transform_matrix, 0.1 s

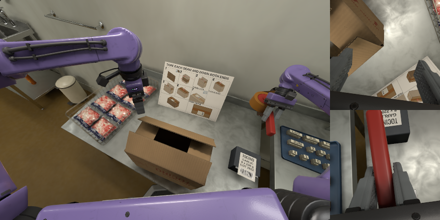R 407 -528 213, -51 26 -82, 45 89 0, 26. L 446 74 359, 0 0 -100, 98 19 0, 94. Base. Head -4 54. Camera 124 -6 732, 58 -4 -81, -7 -100 0
right matrix: -0.731 0.449 -0.513 0.407 0.367 0.894 0.259 -0.528 0.575 0.001 -0.818 0.213; gripper: 0.026
left matrix: -0.194 0.981 -0.001 0.446 0.981 0.194 0.003 0.074 0.003 -0.001 -1.000 0.359; gripper: 0.094
base: 0.000 0.000 0.000
head: -0.069 0.944

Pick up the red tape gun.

right matrix: -0.733 0.447 -0.512 0.407 0.365 0.895 0.258 -0.528 0.574 0.003 -0.819 0.242; gripper: 0.000
left matrix: -0.194 0.981 0.000 0.445 0.981 0.194 0.002 0.075 0.002 0.001 -1.000 0.359
